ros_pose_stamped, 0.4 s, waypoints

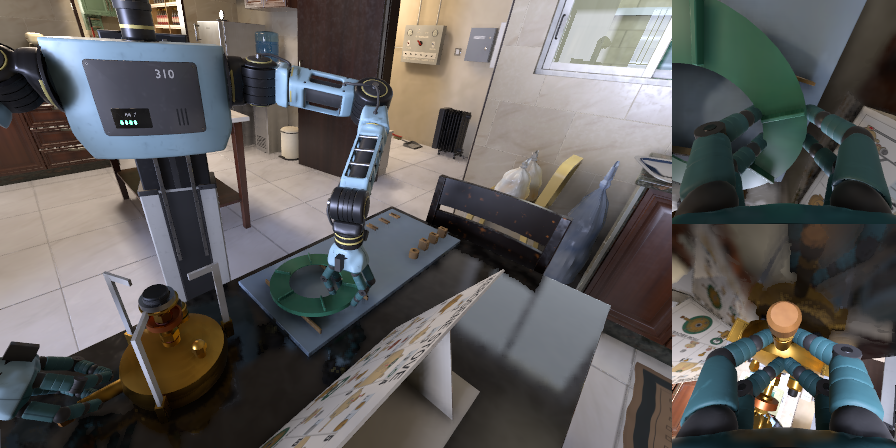R 494 -131 818, -5 78 -63, -88 -33 -34, 14, tips 18 -16 130, 19 14 130, -19 5 130, -19 -5 130. L 432 335 813, 5 3 -100, 79 60 6, 37, tips 19 27 130, 19 -27 131, -19 -24 131, -19 26 131. Base. Camera 892 78 1302, -78 37 -51, 40 92 5
right_pose: {position: {x: 0.4939, y: -0.1309, z: 0.8182}, orientation: {x: -0.780, y: 0.454, z: 0.242, w: 0.357}}
right_gripper: {position: 0.0145}
right_thumb: {thumb_x: 0.0182, thumb_y: -0.0163, thumb_z: 0.1303}
right_index: {index_x: 0.0186, index_y: 0.0144, index_z: 0.1302}
right_middle: {middle_x: -0.0186, middle_y: 0.0053, middle_z: 0.1301}
right_ring: {ring_x: -0.0186, ring_y: -0.0049, ring_z: 0.1303}
left_pose: {position: {x: 0.4322, y: 0.3347, z: 0.8125}, orientation: {x: 0.444, y: 0.896, z: 0.025, w: 0.015}}
left_gripper: {position: 0.0374}
left_thumb: {thumb_x: 0.0187, thumb_y: 0.0270, thumb_z: 0.1304}
left_index: {index_x: 0.0186, index_y: -0.0267, index_z: 0.1313}
left_middle: {middle_x: -0.0186, middle_y: -0.0237, middle_z: 0.1311}
left_ring: {ring_x: -0.0186, ring_y: 0.0260, ring_z: 0.1307}
base: {forward: 0.0000, left: 0.0000, turn_left: 0.000}

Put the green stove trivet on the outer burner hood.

right_pose: {position: {x: 0.4937, y: -0.1311, z: 0.8183}, orientation: {x: -0.780, y: 0.453, z: 0.242, w: 0.357}}
right_gripper: {position: 0.0000}
right_thumb: {thumb_x: 0.0180, thumb_y: -0.0033, thumb_z: 0.1253}
right_index: {index_x: 0.0196, index_y: -0.0067, index_z: 0.1202}
right_middle: {middle_x: -0.0186, middle_y: -0.0160, middle_z: 0.1179}
right_ring: {ring_x: -0.0186, ring_y: 0.0167, ring_z: 0.1179}
left_pose: {position: {x: 0.4322, y: 0.3347, z: 0.8205}, orientation: {x: 0.448, y: 0.894, z: 0.019, w: 0.011}}
left_gripper: {position: 0.0217}
left_thumb: {thumb_x: 0.0186, thumb_y: 0.0151, thumb_z: 0.1274}
left_index: {index_x: 0.0186, index_y: -0.0045, index_z: 0.1243}
left_middle: {middle_x: -0.0186, middle_y: -0.0038, middle_z: 0.1241}
left_ring: {ring_x: -0.0186, ring_y: 0.0062, ring_z: 0.1247}
base: {forward: -0.0001, left: -0.0001, turn_left: 0.000}
